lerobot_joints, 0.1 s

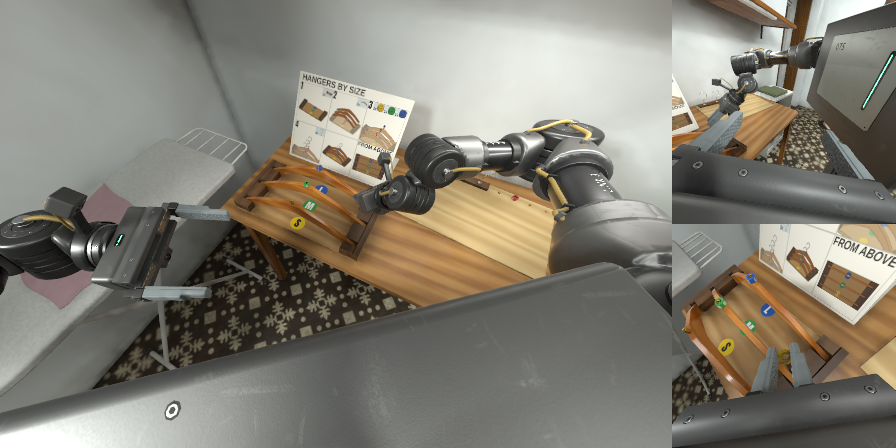R joints 73 42 -87 133 -68 -56 -31, 507 -178 143, 66 24 -71, 30 -95 -4, 18. L joints 35 63 -31 142 -35 31 -107, 299 131 347, -20 -97 -12, -98 21 -6, 110. Torso joints 783. Base. Camera 118 -16 645, 52 -12 -84, -22 -97 0
{"right_j1.pos": 72.8, "right_j2.pos": 42.1, "right_j3.pos": -87.3, "right_j4.pos": 132.6, "right_j5.pos": -67.7, "right_j6.pos": -55.7, "right_j7.pos": -31.2, "right_grip.pos": 16, "left_j1.pos": 35.0, "left_j2.pos": 62.9, "left_j3.pos": -31.2, "left_j4.pos": 142.3, "left_j5.pos": -34.9, "left_j6.pos": 31.3, "left_j7.pos": -107.4, "left_grip.pos": 100, "t1.pos": 782.9, "forward.pos": 0.0, "left.pos": 0.0, "turn_left.pos": 0.0}

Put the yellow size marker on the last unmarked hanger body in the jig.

{"right_j1.pos": 75.6, "right_j2.pos": 34.1, "right_j3.pos": -88.6, "right_j4.pos": 129.9, "right_j5.pos": -69.0, "right_j6.pos": -54.1, "right_j7.pos": -30.8, "right_grip.pos": 0, "left_j1.pos": 35.2, "left_j2.pos": 62.9, "left_j3.pos": -31.1, "left_j4.pos": 142.3, "left_j5.pos": -34.9, "left_j6.pos": 31.3, "left_j7.pos": -107.1, "left_grip.pos": 100, "t1.pos": 781.6, "forward.pos": 0.0, "left.pos": 0.0, "turn_left.pos": 0.0}
